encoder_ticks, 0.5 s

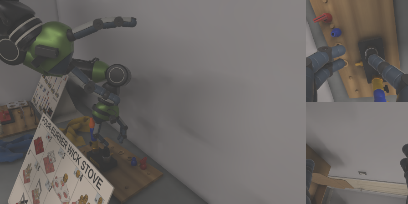R joints 5 13 128 0 -104 0, 651 -272 471, 97 -8 -24, 24 -2 97, 126, tips 0 -75 146, 12 74 147, -12 74 147. L joints -17 40 42 18 -109 30, 625 28 128, 15 -1 -99, -97 -22 -14, 34, tips 0 26 146, 12 -25 146, -12 -25 147. Torso joints 826. Base. Camera 632 -699 562, 17 91 -37, 98 -19 0
2106,2199,3499,2047,860,2045,126,0,-75,146,12,74,147,-12,74,147,1856,2502,2527,2248,811,2393,34,0,26,146,12,-25,146,-12,-25,147,826,0,0,2048

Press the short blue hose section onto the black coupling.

2106,2199,3499,2047,860,2045,126,0,-75,146,12,74,147,-12,74,147,1779,2528,2482,1783,868,1677,34,0,25,145,12,-25,146,-12,-25,147,826,0,0,2048
